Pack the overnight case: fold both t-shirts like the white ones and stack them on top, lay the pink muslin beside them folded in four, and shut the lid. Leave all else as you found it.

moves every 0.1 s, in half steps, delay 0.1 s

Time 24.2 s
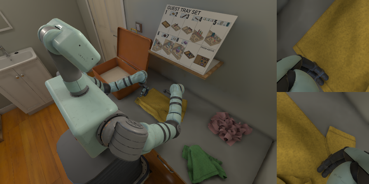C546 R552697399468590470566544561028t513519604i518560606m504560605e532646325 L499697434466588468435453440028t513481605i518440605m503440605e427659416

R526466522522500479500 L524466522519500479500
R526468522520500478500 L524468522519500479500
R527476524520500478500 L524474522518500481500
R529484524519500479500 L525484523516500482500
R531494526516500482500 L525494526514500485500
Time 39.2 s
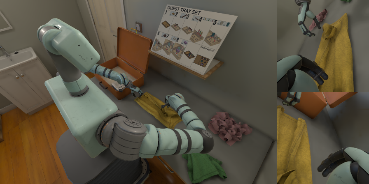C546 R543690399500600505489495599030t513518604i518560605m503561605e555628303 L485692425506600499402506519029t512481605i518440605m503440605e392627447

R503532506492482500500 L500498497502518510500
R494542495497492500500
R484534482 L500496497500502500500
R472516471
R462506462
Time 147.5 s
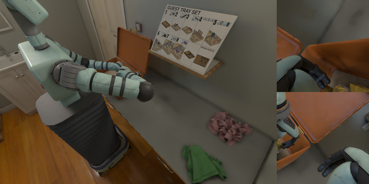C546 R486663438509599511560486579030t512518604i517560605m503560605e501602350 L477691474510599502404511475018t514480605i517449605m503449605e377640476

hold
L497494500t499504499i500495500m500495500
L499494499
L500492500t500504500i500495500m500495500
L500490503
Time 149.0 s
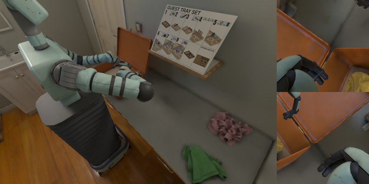C546 R486663438509599511560486579030t512518604i517560605m503560605e501602350 L461668481513599504405513471029t513482604i518440605m503440605e361639486

L430480522500494500500
L432482524500494500500
L430484525500494500500
L429486527500494500500
L427486525499494501500
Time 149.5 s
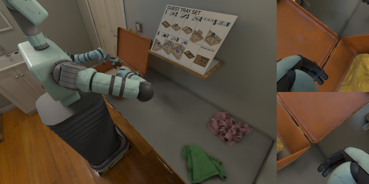C546 R486663438509599511560486579030t512518604i517560605m503560605e501602350 L442662488514599505407514467029t513482604i518440605m503440605e342638489

L426490527499494501500
L433492525
L450494519501496501500
L468498511
L486498503
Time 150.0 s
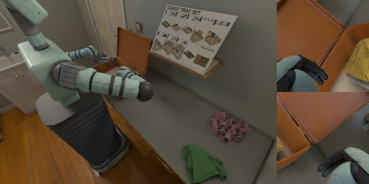C546 R485663438509599511560486579030t512518604i517560605m503560605e501602350 L424660495513599505408514462029t513482604i518440605m503440605e324632491

hold
hold
hold
hold
L498498496
hold
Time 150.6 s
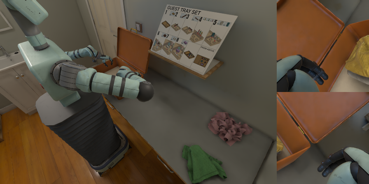C546 R486663438509599511560486579030t512518604i517560605m503560605e501602350 L422660495512599506409514462029t513482604i518440605m503440605e322631491

hold
hold
Re497510494
Re481546479
Re466576469
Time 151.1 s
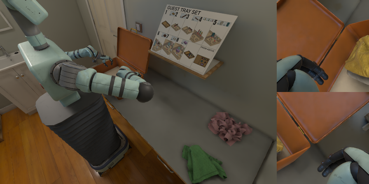C546 R486663438509599511560486579030t512518604i517560605m503560605e499607348 L422660495512599506409514462029t513482604i518440605m503440605e323631490

R497498497e455588469
Re445592474
Re437592480
Re427590487
Re416588496
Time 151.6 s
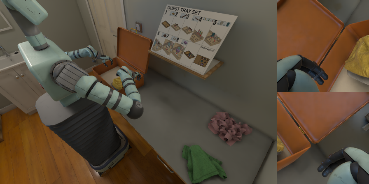C546 R485663438508599511560486579030t512518604i517560605m503560605e487626342 L422660495512599506409514462029t513482604i518440605m503440605e323631490

Re407584506
R499498499e418564512
Re456532509
hold
L501498499
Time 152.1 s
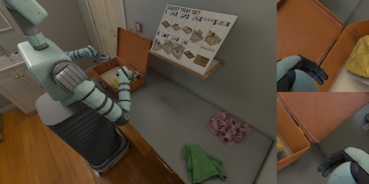C546 R485663438509599511560486579030t512518604i517560605m503560605e468644343 L422660495512599506409514462029t513482604i518440605m503440605e323631490

hold
R500496497
B500497500
B499491500
B497483500
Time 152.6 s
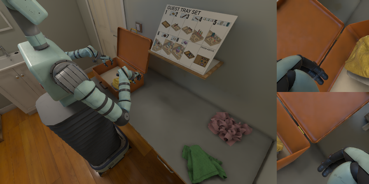C546 R486663437509599511560486579030t512518604i517560605m503560605e469644342 L423660495513599505409514462029t513482604i518440605m503440605e324632489

B495475500
B494467500
B494461499
B493455499
B491449500
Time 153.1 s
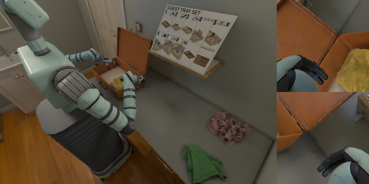C546 R496663422509599511560486579030t512518604i517560605m503560605e476644330 L433660480513599506409514462029t513482604i518440605m503440605e332632477

B490444500
B490440499
B490436499
L501496496500500500500 B489433500
B489432500
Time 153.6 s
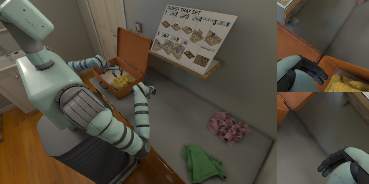C546 R514663395509599511560486578030t512518604i517560605m503560605e494644303 L451660452513599505409514462029t513482604i518440605m503440605e349632451

B488431499
B488431499
B489432499
B489434500
B489437500
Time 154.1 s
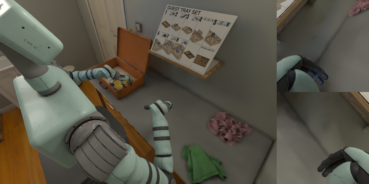C546 R537663359509599511561486578030t512518604i517560605m503560605e519644265 L474660417513599505408514462029t513482604i518440605m503440605e374631413

B490440499
B491444499
B492449500
B492455500
B493462500
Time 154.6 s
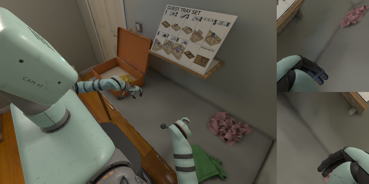C546 R553663335509599511561486578030t512518604i517560605m503560605e532644243 L490660393512599506408514462029t513482604i518440605m503440605e388631391

B495468500
B496475499
B497483499
B498491500
hold
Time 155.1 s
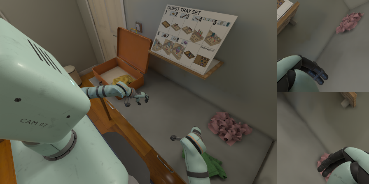C546 R561663322509599511561486578030t512518604i517560605m503560605e542644229 L498660380512599506408514463029t513482604i518440605m503440605e397631377

hold
hold
hold
hold
hold
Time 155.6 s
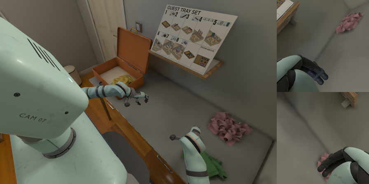C546 R560663323509599511561486578030t512518604i517560605m503560605e542644229 L497660381513599505408514462029t513482604i518440605m503440605e398631377

R500502497e493510502 L500500497
R499514499e475534507 L499514499e500516500
R499530499e462558512 L497532500e501534501
R499544499e458570513 L499544499e501544501
R499548499e458570513 L499546499500500500500e501548501
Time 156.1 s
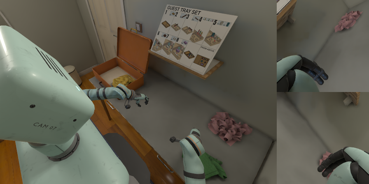C546 R560670323509599511561486578030t512518604i517560605m503560605e534655230 L497667381512599505408513462029t513482604i518440605m503440605e397638377

R499544499e460566515 L499542499e500546503
R499534499e463562520 L500534497e500542506
R499516499e464552524 L500516497e503532508
R500500497e471528520
hold
